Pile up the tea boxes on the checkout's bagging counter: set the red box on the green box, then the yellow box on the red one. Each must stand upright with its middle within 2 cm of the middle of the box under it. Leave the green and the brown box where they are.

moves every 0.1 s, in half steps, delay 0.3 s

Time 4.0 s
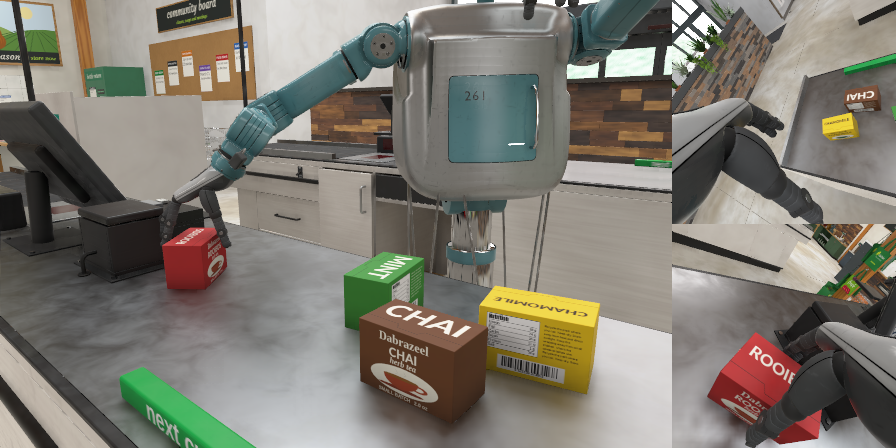C514 R433563467498599487401500510096t515490624i521604625m504604625e459510544 L575470442500600500496500600096t515512623i521394624m504394625e642444484

hold
Rt500508501i500492501m500494500
Rt500514501i500487501m500489500
Rt500514500i500487500m500488500
Rt500511500i500490500m500488500
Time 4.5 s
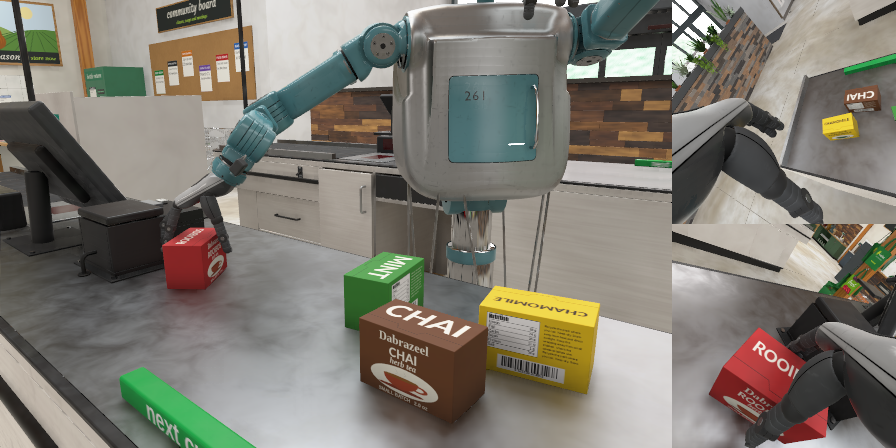C514 R433564467498599487401500510096t515489624i521604625m504604625e459510544 L575470442500600500496500600096t515512623i521394624m504394625e642444484

Rt500510500i500490500m500488500
Ri500488500m500488500
Rt500505500i500499500m500501500
Rt500513500i500498500m500501500
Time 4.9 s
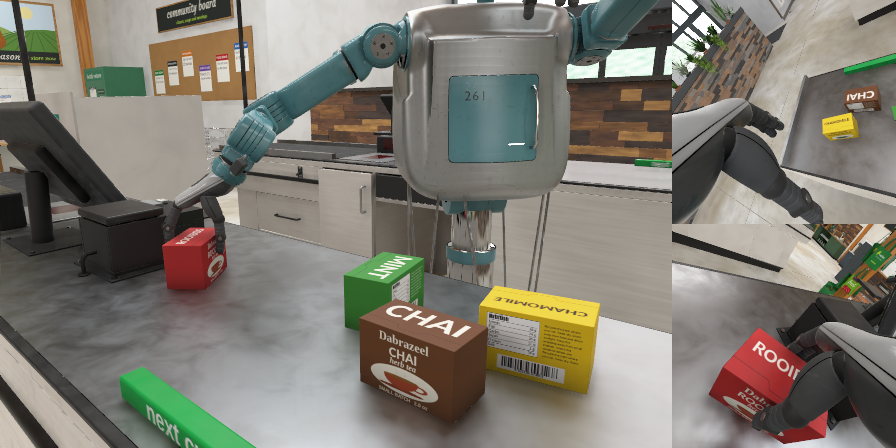C514 R433564467498599487401500510071t516504624i521590625m504592625e459510544 L575470442500600500496500600096t515512623i521394624m504394625e642444484

Rt500522499i500494500m500499500
Rt501521498i500489499m500495499
R500490500i499487500m500493499
R502470499500498500500m500492499
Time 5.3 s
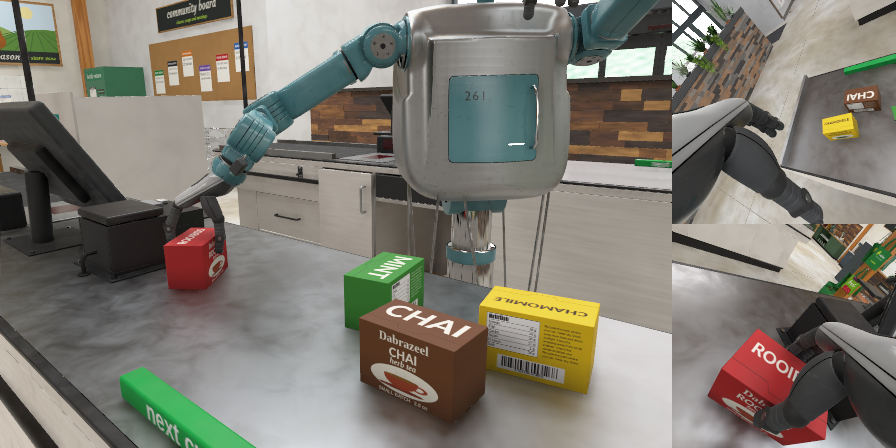C514 R433564467498599487401500510066t515506625i521587626m504588625e459510544 L575470442500600500496500600096t515512623i521394624m504394625e642444484

R512452493500488500500
R527446486500474500500
R536450479500466500500
R540460476500464500500
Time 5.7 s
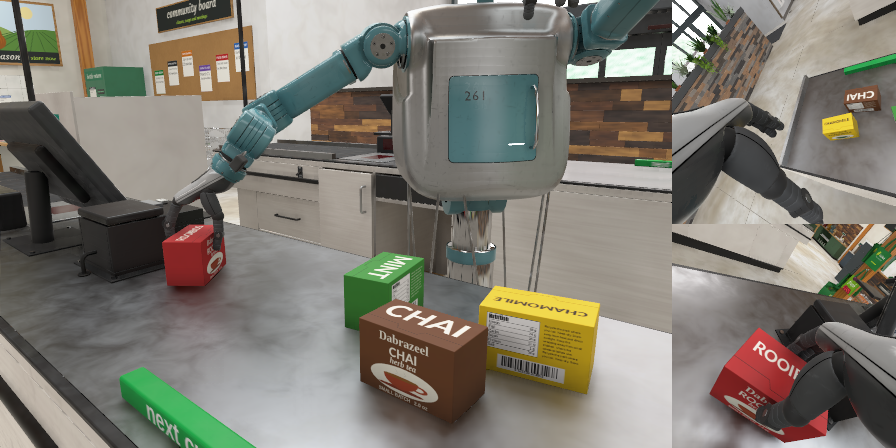C514 R433562466498599487400500510064t515509625i521588626m504588625e458508544 L575470442500600500496500600096t515512623i521394624m504394625e642444484

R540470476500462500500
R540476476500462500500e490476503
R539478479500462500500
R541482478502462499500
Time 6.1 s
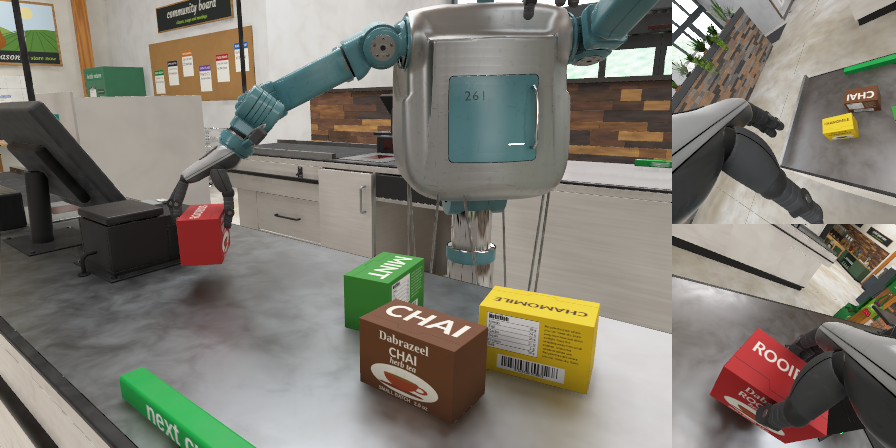C514 R440551462501599486401499487063t515509624i521587626m504588625e455503545 L575470442500600500496500600096t515512623i521394624m504394625e642444484

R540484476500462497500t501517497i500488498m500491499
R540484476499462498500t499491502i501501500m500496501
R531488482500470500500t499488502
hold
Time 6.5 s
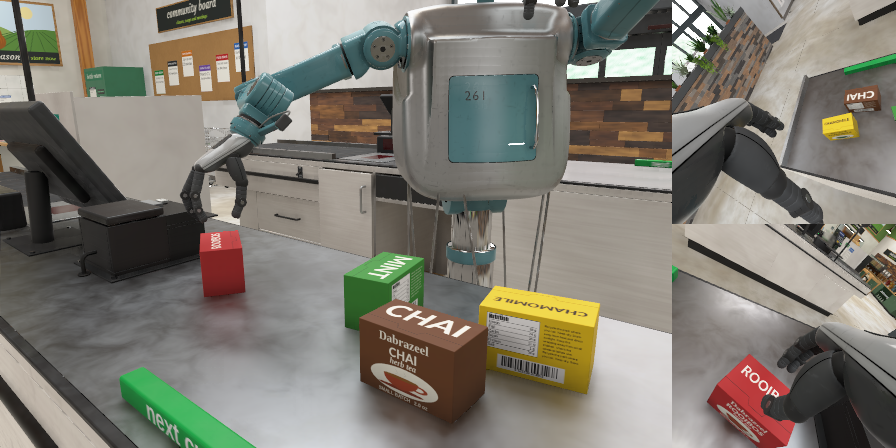C514 R449547458505599488408499460040t516524623i520577626m504582625e453499546 L575470442500600500496500600096t515512623i521394624m504394625e642444484

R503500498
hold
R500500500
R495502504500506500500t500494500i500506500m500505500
